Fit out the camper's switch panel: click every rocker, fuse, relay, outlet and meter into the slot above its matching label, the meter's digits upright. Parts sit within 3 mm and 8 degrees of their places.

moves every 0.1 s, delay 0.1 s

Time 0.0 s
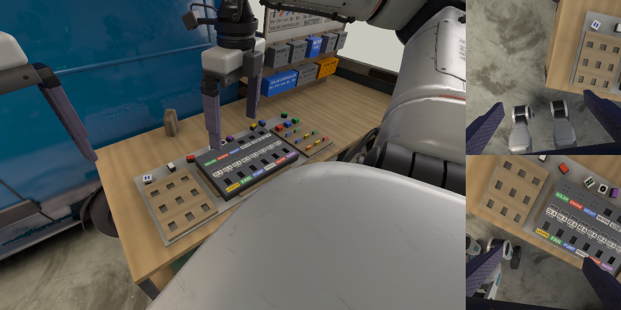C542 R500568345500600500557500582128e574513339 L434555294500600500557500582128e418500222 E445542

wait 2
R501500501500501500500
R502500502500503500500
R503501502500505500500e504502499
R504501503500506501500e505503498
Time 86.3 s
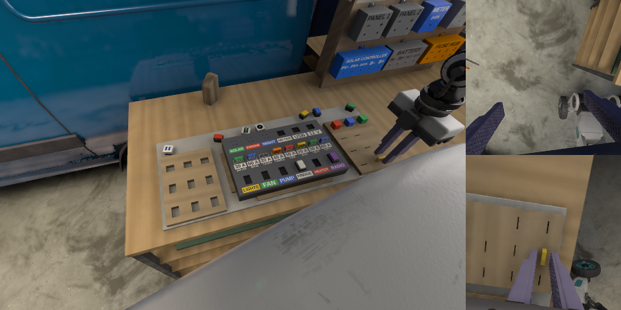C553 R602618335500600500527500404021e631527269 L378559246500600500577500564128e374523177 E472553

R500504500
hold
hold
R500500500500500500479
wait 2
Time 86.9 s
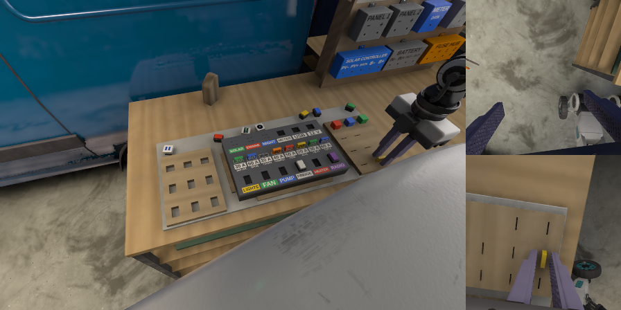C553 R602619335500600500527500404021e631528269 L378559246500600500577500564128e374523177 E472553

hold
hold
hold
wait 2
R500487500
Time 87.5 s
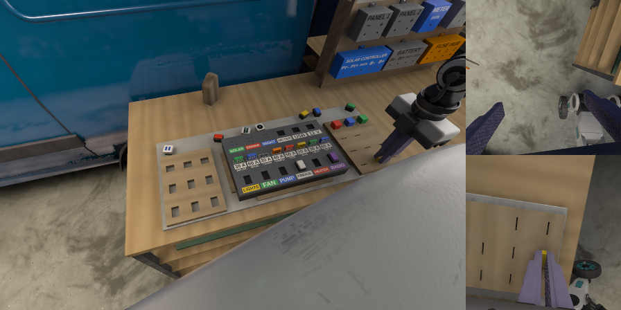C553 R602619335500600500527500404006e631528269 L378559246500600500577500564128e374523177 E472553

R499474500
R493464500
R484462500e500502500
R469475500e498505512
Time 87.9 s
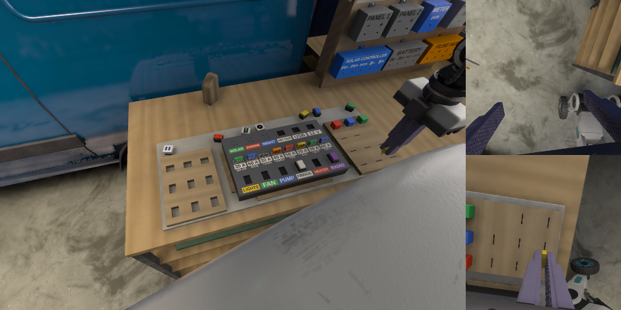C553 R599604335500600500527500404007e631527267 L378559246500600500577500564128e374523177 E472553

R456491500e496507523
R451499500
R450500501
R450501500
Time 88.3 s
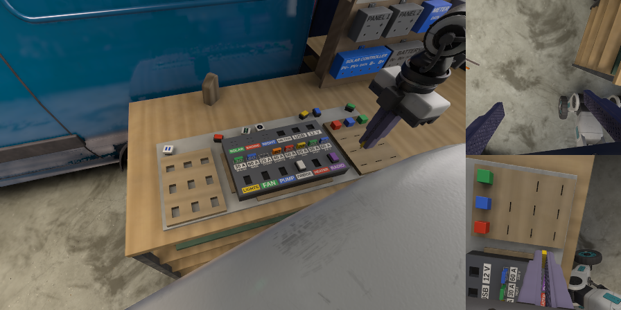C553 R578602335500600500527500404006e628530279 L378560246500600500577500564128e374523177 E472553

R449501500
R449500500
R450500500
R450500500
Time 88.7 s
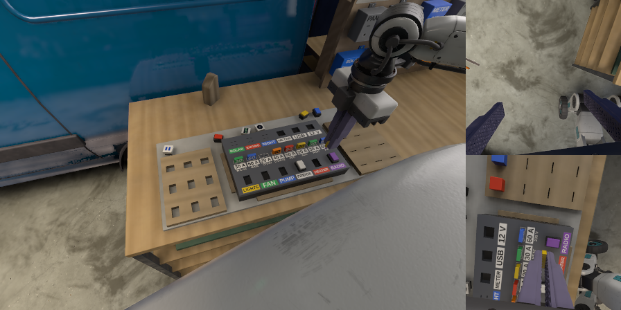C553 R555602335500600500527500404006e620533297 L378560246500600500577500564128e374523177 E472553

R451500500
R451500500
R450500500
R452502501
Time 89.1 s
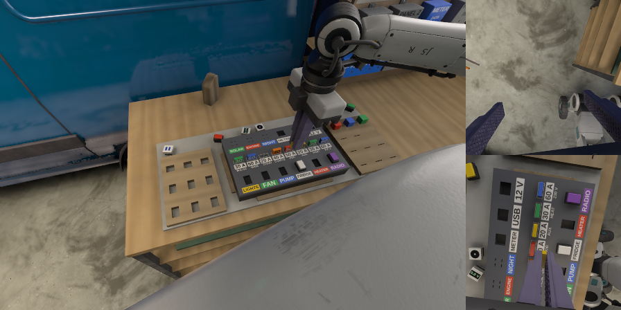C553 R533602334500600500527500404006e605538314 L378560246500600500577500564128e374523177 E472553

R457506501e465504526
R473512500e477504515
R488516500
R497512499
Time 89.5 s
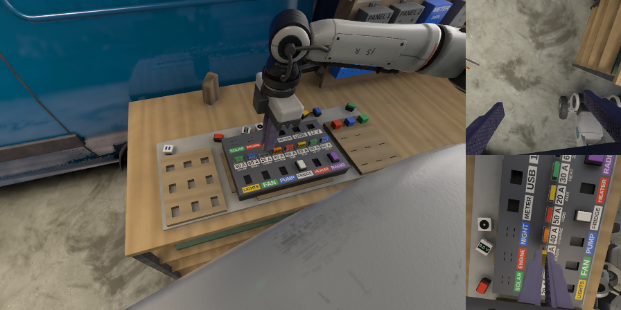C553 R520607334500600500527500404006e594540322 L378559246500600500577500564128e374523177 E472553

hold
hold
hold
R500503501
R500506501
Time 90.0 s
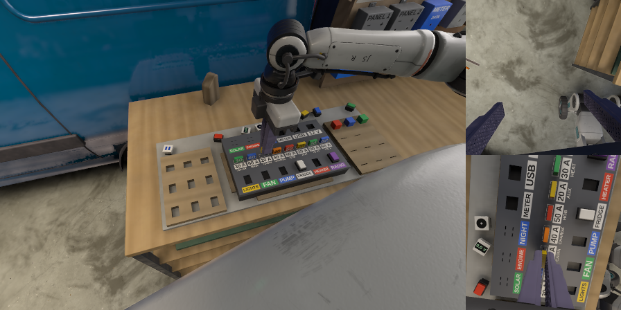C553 R520608334500600500527500404006e594541322 L378559246500600500577500564128e374523177 E472553

R500509500
R500509500
R500505500
R500503500
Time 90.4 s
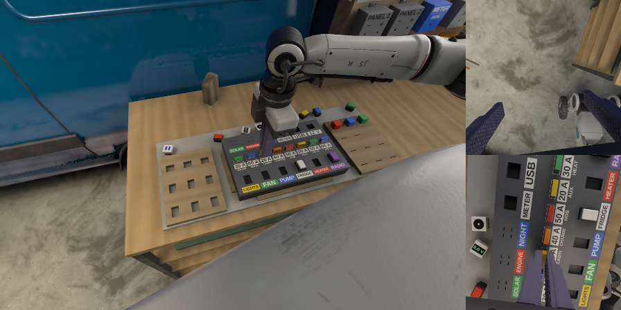C553 R520611335500600500527500404006e594542322 L378559246500600500577500564128e374523178 E472553

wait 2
R500506500
R500510500
R500512500
R500515500
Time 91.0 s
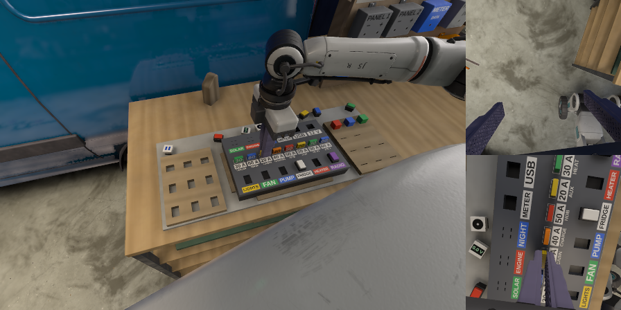C553 R520612335500600500527500404006e594542322 L378559246500600500577500564128e374523178 E472553

R500512500
hold
hold
R500505500
R500500500
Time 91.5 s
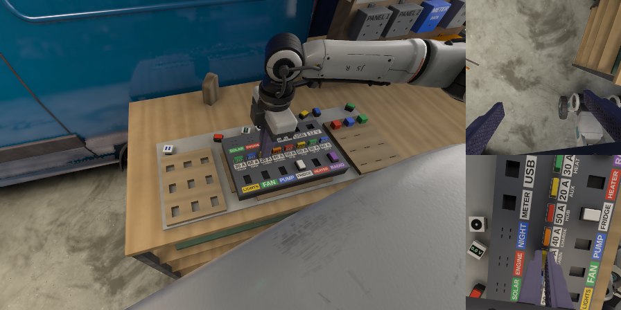C553 R520613335500600500527500404006e594543322 L378559246500600500577500564128e374523178 E472553

R500499500
R500498500
hold
hold
R500498500500500500513
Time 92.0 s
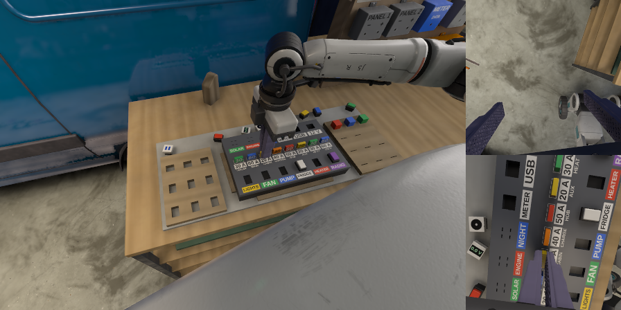C553 R520612334500600500527500404006e594542321 L378559246500600500577500564128e374523177 E472553

hold
hold
hold
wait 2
R501494500
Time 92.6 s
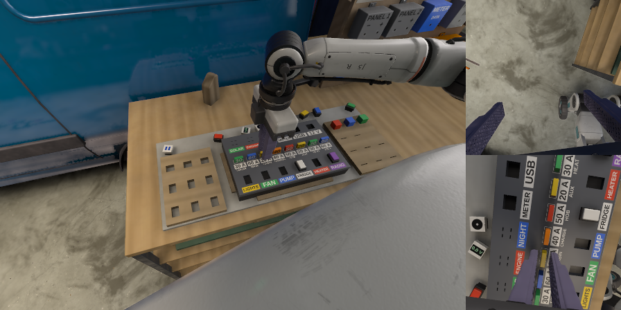C553 R520612334500600500527500404019e594542321 L378559246500600500577500564128e374523177 E472553

R503482502
R514478507500500500517
R531486515
R543494521
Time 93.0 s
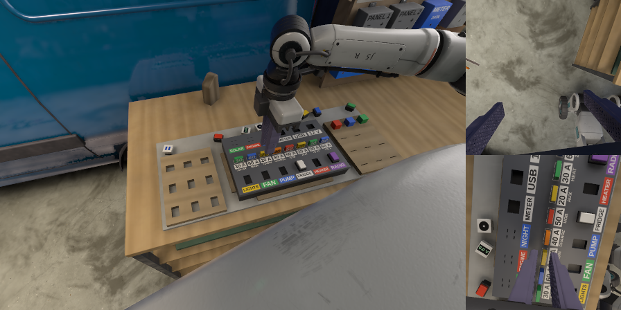C553 R525605337500600500527500404019e600539318 L378559246500600500577500564128e374523177 E472553

R546498523
R546500523
R546500524
R547500524
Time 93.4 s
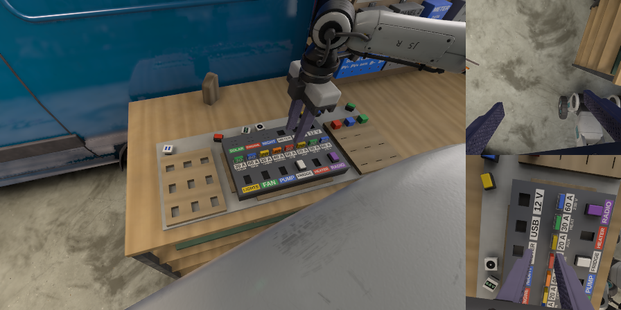C553 R545604347499600500527500404036e611537308 L378559246500600500577500564128e374523177 E472553

R547500523
R546500523
R546501523
R546501523
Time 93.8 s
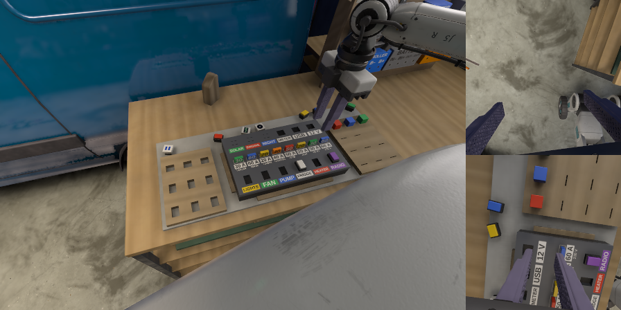C553 R566604358499600500527500404036e617535302 L378559246500600500577500564128e374523177 E472553

R546500524
R544503523
R540510520
R529516515
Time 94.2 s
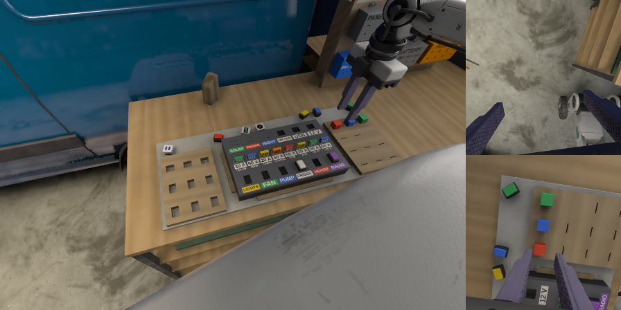C553 R586605368499600500527500404036e618535300 L378559246500600500577500564128e374523177 E472553

R514520507
R504516502
R500507501
hold
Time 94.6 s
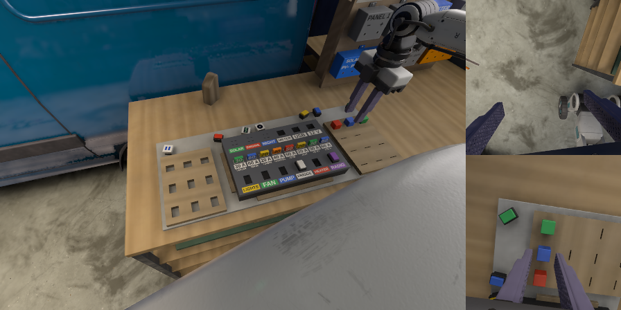C553 R592612371500600500527500404036e617536301 L378559246500600500577500564128e374523177 E472553

hold
hold
R500508499
R501516498
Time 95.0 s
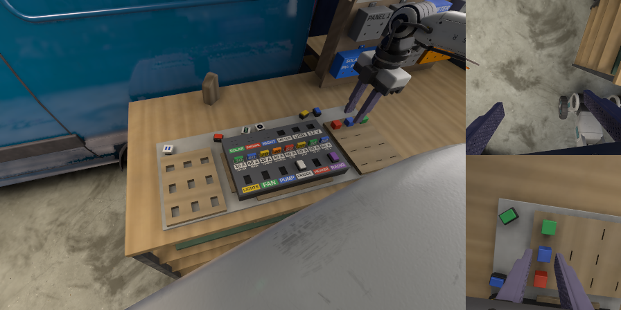C553 R592613371500600500527500404036e617536301 L378559246500600500577500564128e374523177 E472553

R500515499
R500509500
R500504500
hold
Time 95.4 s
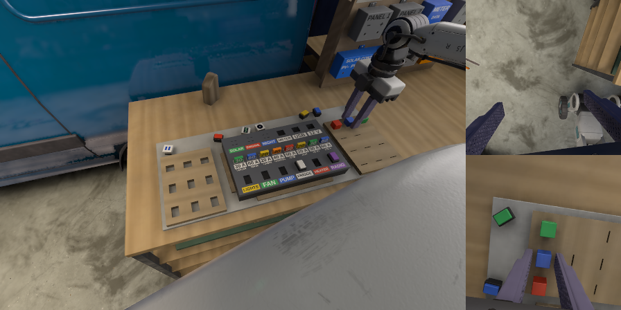C553 R592618371500600500527500404036e617537301 L378559246500600500577500564128e374523177 E472553

hold
R500500500500500500464
hold
hold
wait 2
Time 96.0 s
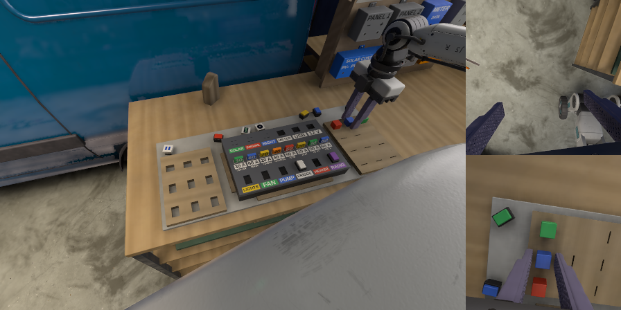C553 R592618371500600500527500404022e617537301 L378559246500600500577500564128e374523177 E472553

hold
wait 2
R499486500
R496473499
R482471495
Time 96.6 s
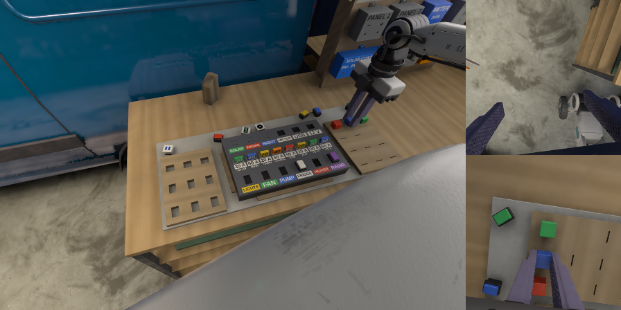C553 R592614371500600500527500404021e618536300 L378559246500600500577500564128e374523177 E472554

R466476491
R456485488
R451494487e491499512 Le500501500
R449499487
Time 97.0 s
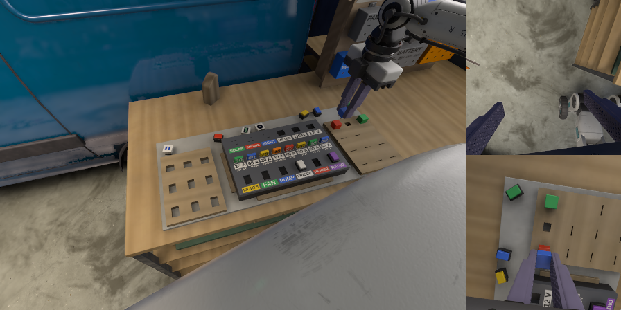C553 R576605366500600500527500404021e615535303 L378559246500600500577500564128e374523178 E472554

R449500487
R450501486
R450501487
R449500486
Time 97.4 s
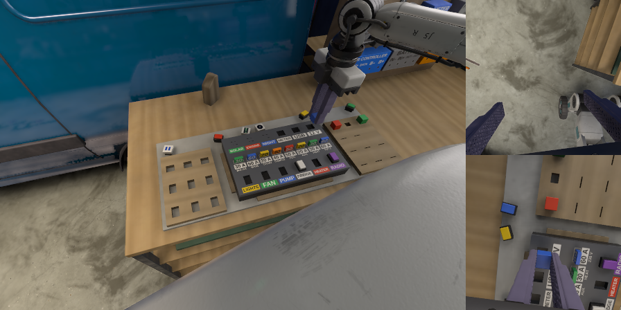C553 R553606360500600500527500404021e608538311 L378560246500600500577500564128e374523178 E472553

R449500486e474503522
R451500487
R454501488
R466505491
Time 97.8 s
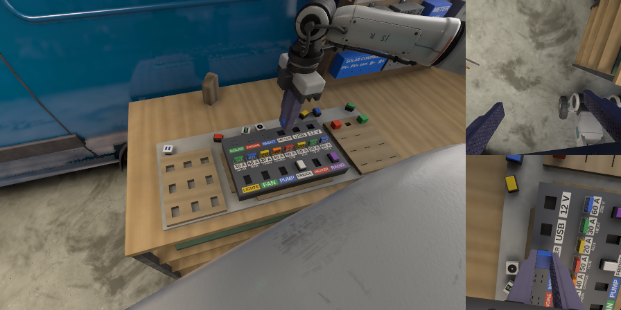C553 R531606354500600500527500404021e596539321 L378559246500600500577500564128e374523178 E472553

R479507495
R491505498
R497502499
hold
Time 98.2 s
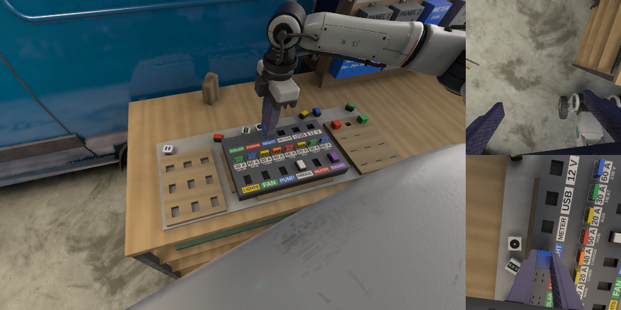C553 R523608352500600500527500404021e592541323 L378559246500600500577500564128e374523178 E472553

hold
R501503500
R501507500
R500509500
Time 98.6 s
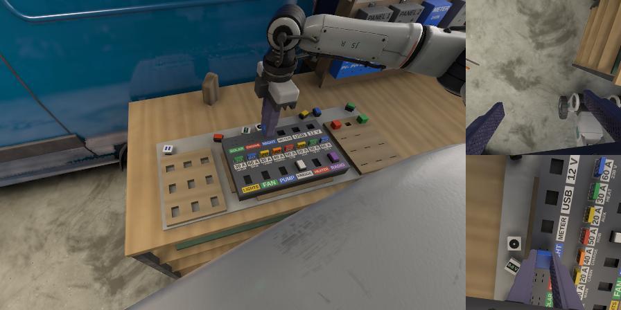C553 R523609352500600500527500404021e592541323 L378559246500600500577500564128e374523178 E472553

R500509500
hold
hold
hold
R500507500
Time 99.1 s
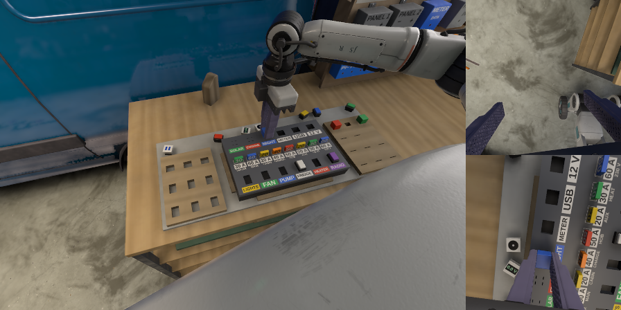C553 R523611352500600500527500404021e592542323 L378559246500600500577500564128e374523178 E472553

R500510500
R500510500
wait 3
R500510500
R500516500
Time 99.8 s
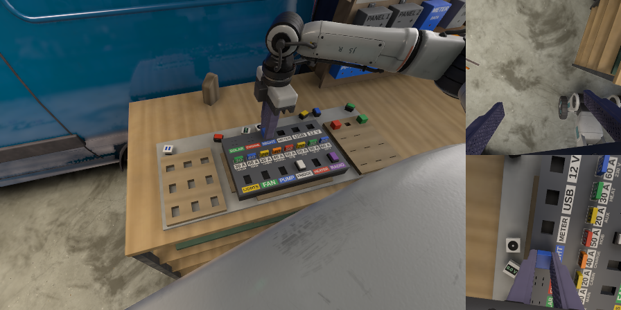C553 R523611352500600500527500404021e592542323 L378559246500600500577500564128e374523178 E472553

R500522500
R500522500
hold
hold
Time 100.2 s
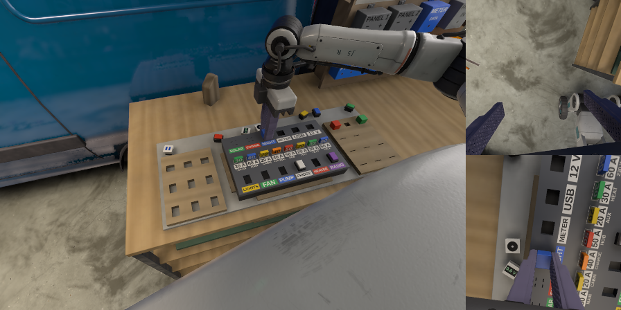C553 R523613353500600500527500404021e592543323 L378560246500600500577500564128e374524178 E472553

hold
R500508500
R500500500
R500499500
R500498500
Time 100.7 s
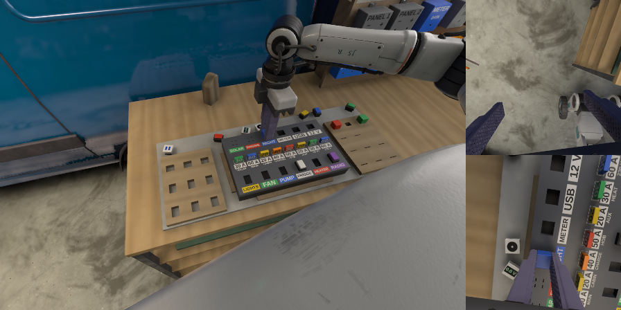C553 R523612352500600500527500404021e592542322 L378559246500600500577500564128e374523178 E472554

hold
hold
R500498500500500500513
hold
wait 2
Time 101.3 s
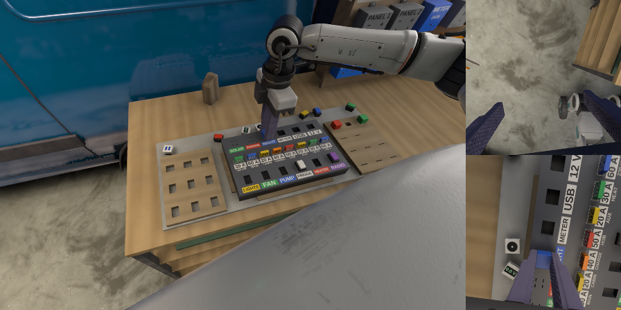C553 R523612352500600500527500404021e592542322 L378559246500600500577500564128e374523178 E472553

hold
hold
R500495500
R500483500
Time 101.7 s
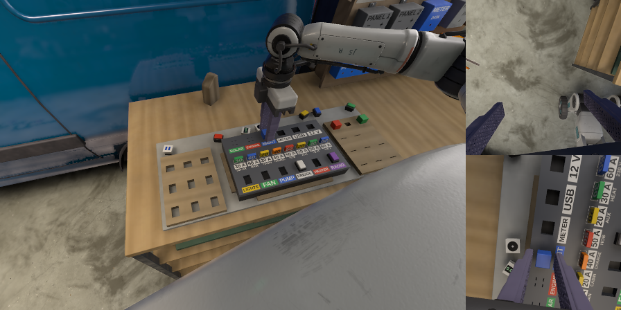C553 R523612352500600500527500404034e592542322 L378559246500600500577500564128e374523178 E472553

R510477503
R526479507500500500503
R538487510
R544495512
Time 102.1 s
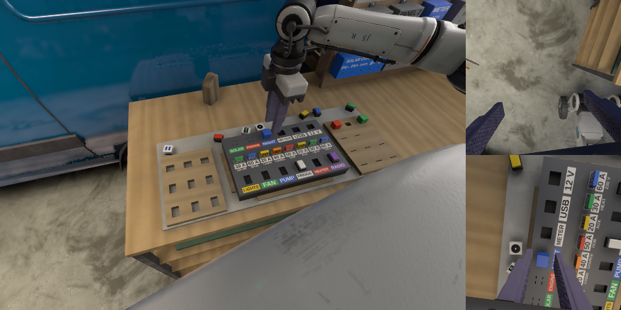C553 R531603354500600500527501404034e599539319 L378559246500600500577500564128e374523178 E472553

R547499512
R547500512
R547501513
R547501513
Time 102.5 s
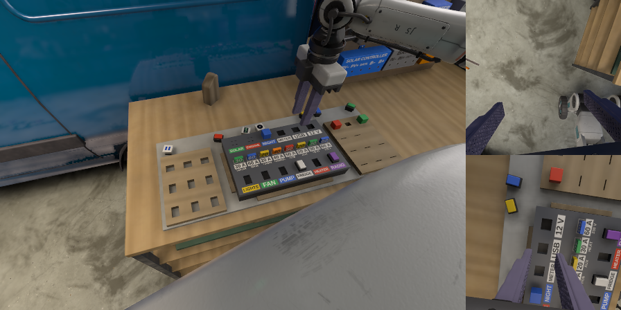C553 R551602360499600500527500404037e610537310 L378559246500600500577500564128e374523178 E472553

R547500512
R547500512
R542506512
R534517510500500499500
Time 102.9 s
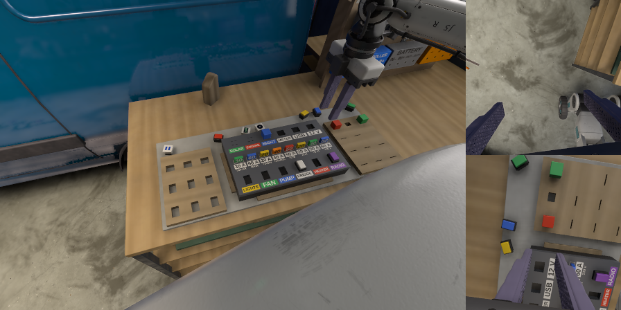C553 R572602365499600500527500404037e616535303 L378559246500600500577500564128e374523178 E472553

R523524506
R510523503
R502515501
R500507500
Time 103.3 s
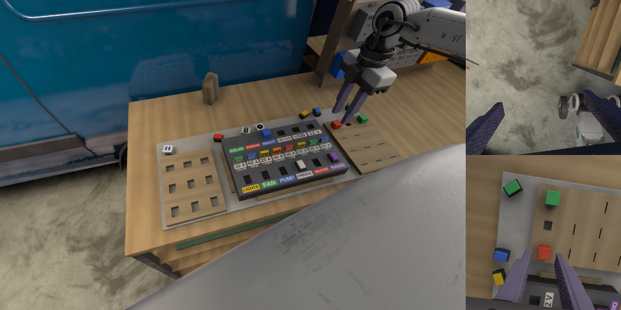C553 R580612368500600500527500404037e616536302 L378559246500600500577500564128e374523178 E472553

hold
hold
hold
R500507499
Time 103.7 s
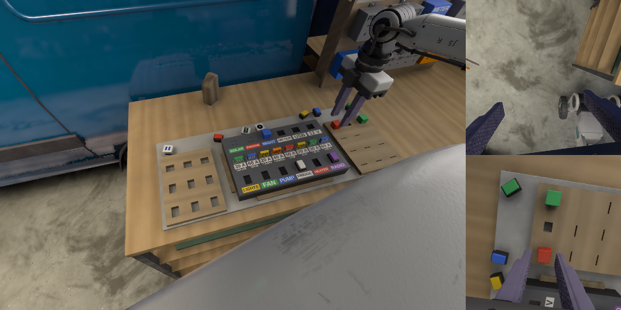C553 R581613368500600500527500404037e616536302 L378559246500600500577500564128e374523178 E472553

R500515498
R500515499
R500509500
R500504500
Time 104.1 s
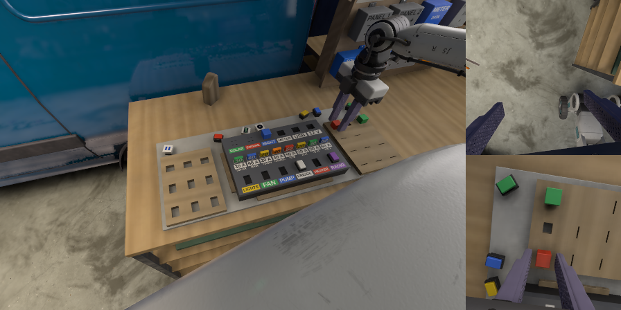C553 R581618367500600500527500404037e616537303 L378559246500600500577500564128e374523178 E472553

hold
hold
R500500500500500500463
hold
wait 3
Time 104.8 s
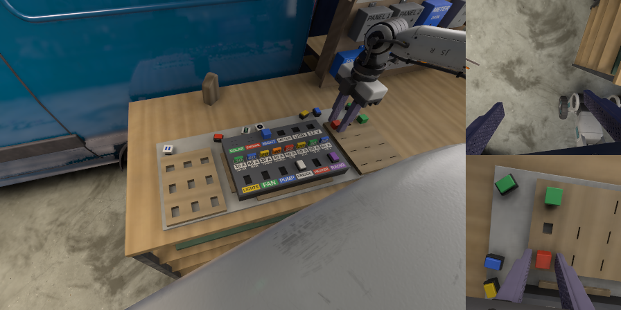C553 R581618367500600500527500404030e616537303 L378559246500600500577500564128e374523178 E472553

hold
hold
hold
R500485500
R497470499
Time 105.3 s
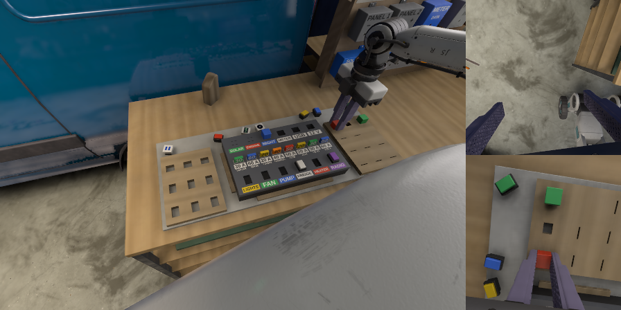C553 R581618367500600500527500404021e616537302 L378559246500600500577500564128e374523178 E472553

R484464496
R470467492
R458478489e491498513
R451491487e487500516
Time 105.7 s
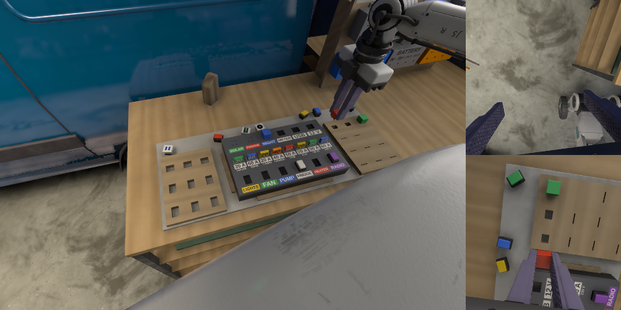C553 R571603365500600501527500404021e614535305 L378559246500600500577500564128e374523178 E472554

R447498486e483503519
R446500486e480503521
R447500486
R447500486
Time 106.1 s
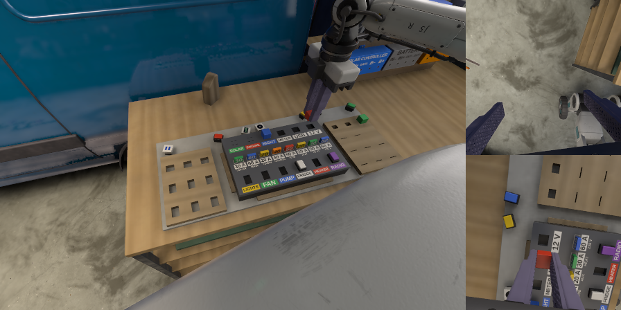C553 R548602359501600500527500404021e605536314 L378559246500600500577500564128e374523178 E472553

R447500486
R447501486
R448503486
R452506487
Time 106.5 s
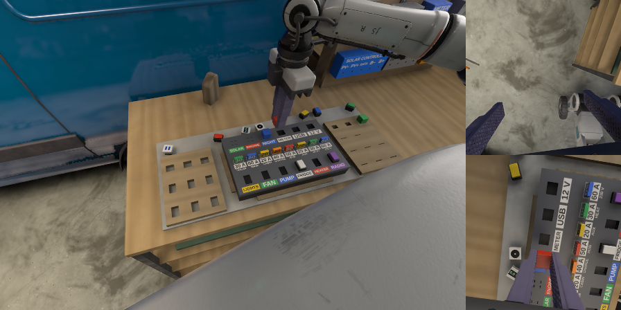C553 R524602352501600500527500404021e590539324 L378559246500600500577500564128e374523178 E472553

R467512491
R483516496
R494511499
hold
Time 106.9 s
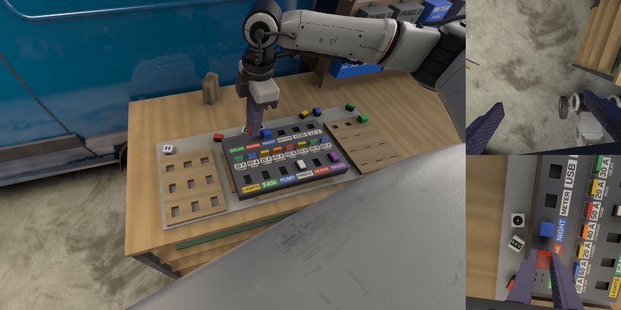C553 R511607349501600500527500404021e583542327 L378559246500600500577500564128e374523178 E472553

R500500500
hold
R500501500
R500503500
R500506500
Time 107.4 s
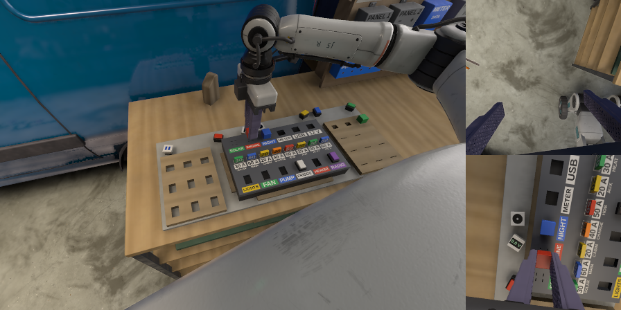C553 R511608349500600500527500404021e583542327 L378559246500600500577500564128e374523178 E472553

R500509500
R500509500
R500505500
hold
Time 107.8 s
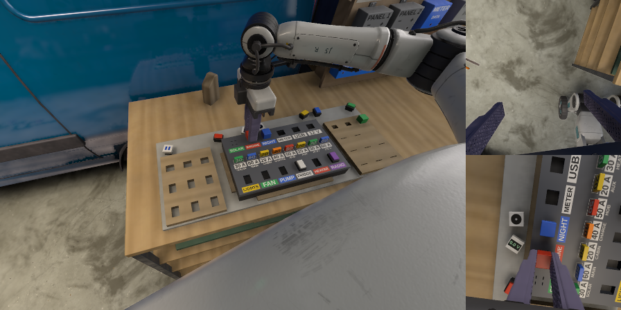C553 R511610349500600500527500404021e583543327 L378559246500600500577500564128e374523178 E472553

hold
R500507500
R500510500
R500510500
hold
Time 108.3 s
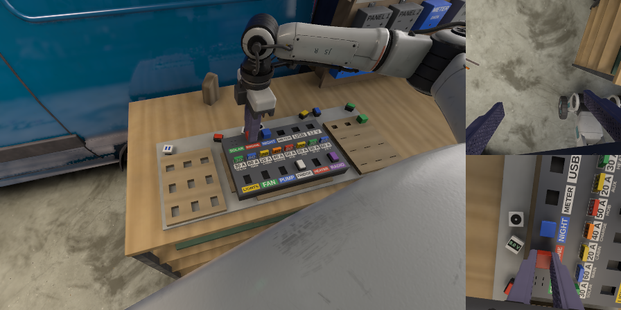C553 R511611349500600500527500404021e583543327 L378559246500600500577500564128e374523178 E472553

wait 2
R500510500
R500516500
R500522500
R500522500
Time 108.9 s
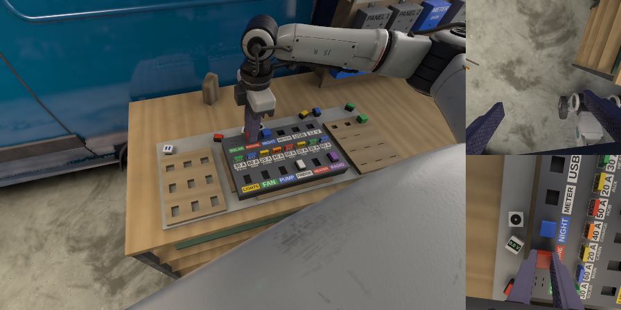C553 R511611350500600501527500404021e583544328 L378559246500600500577500564128e374523179 E472553

hold
hold
hold
R500508500
R500500500
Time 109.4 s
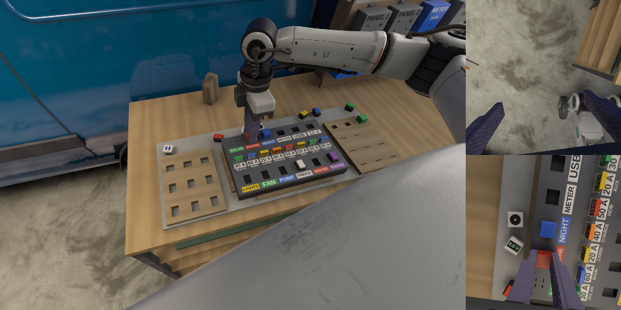C553 R511612349500600500527500404021e583544327 L378559246500600500577500564128e374524178 E472553

R500499500
R500498500
hold
hold
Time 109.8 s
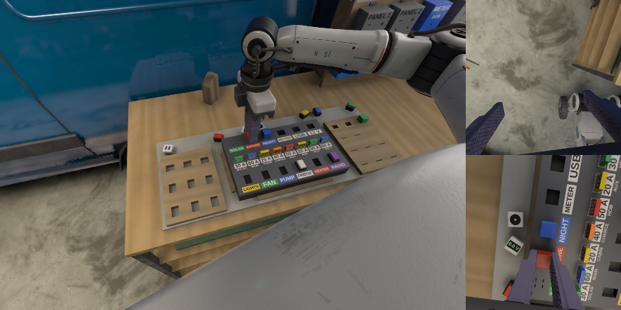C553 R511612349500600500527500404021e583544327 L378559246500600500577500564128e374523178 E472553

R500498500500500500513
hold
hold
hold
R500499500
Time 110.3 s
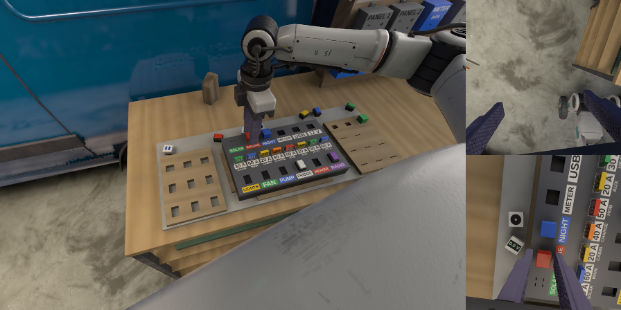C553 R511611349500600500527500404034e583544327 L378559246500600500577500564128e374523178 E472553

R499488500
R496476501500501500494e496488503
R483477504500508500500
R470485508500514500500
